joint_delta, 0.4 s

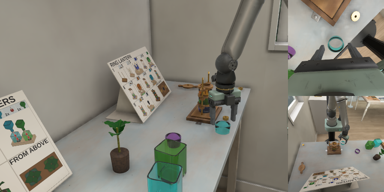R joints -2 24 23 136 -24 23 93, 361 134 50, 0 0 -100, -74 -67 0, 78. Torso joints 467. Base. Camera 211 1046 489, 45 -83 -34, -89 -46 -6

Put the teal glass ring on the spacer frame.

R465535462499471464528500 B500500500
